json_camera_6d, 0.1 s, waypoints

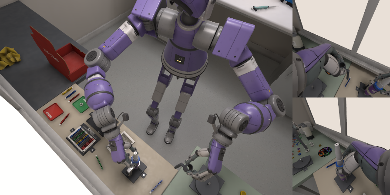R -47 253 749, 59 50 63, -12 83 -55, 17, tips 16 25 124, 15 70 126, 7 45 63, -10 43 56. L 154 245 635, -68 46 57, -10 -83 55, 21, tips 16 -29 125, 21 -64 125, 4 -64 125, -12 -60 122. Base. Camera 1737, 4 -55 -83
{"right": {"position": [-0.047, 0.253, 0.749], "rotation": [0.800, -0.250, -0.545, -0.116, 0.827, -0.550], "gripper": 0.017, "thumb": [0.016, 0.025, 0.124], "index": [0.015, 0.070, 0.126], "middle": [0.007, 0.045, 0.063], "ring": [-0.010, 0.043, 0.056]}, "left": {"position": [0.154, 0.245, 0.635], "rotation": [-0.723, -0.315, -0.615, -0.104, -0.830, 0.548], "gripper": 0.021, "thumb": [0.016, -0.029, 0.125], "index": [0.021, -0.064, 0.125], "middle": [0.004, -0.064, 0.125], "ring": [-0.012, -0.060, 0.122]}, "base": [0.000, 0.000, 0.000]}

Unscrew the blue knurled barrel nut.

{"right": {"position": [-0.048, 0.254, 0.749], "rotation": [0.776, -0.503, -0.380, 0.272, 0.811, -0.519], "gripper": 0.003, "thumb": [0.015, 0.038, 0.121], "index": [0.017, 0.054, 0.122], "middle": [0.007, 0.045, 0.063], "ring": [-0.010, 0.042, 0.056]}, "left": {"position": [0.154, 0.246, 0.635], "rotation": [-0.719, -0.320, -0.617, -0.096, -0.834, 0.544], "gripper": 0.005, "thumb": [0.016, -0.038, 0.123], "index": [0.020, -0.059, 0.123], "middle": [0.004, -0.063, 0.125], "ring": [-0.012, -0.060, 0.122]}, "base": [0.000, 0.000, 0.000]}
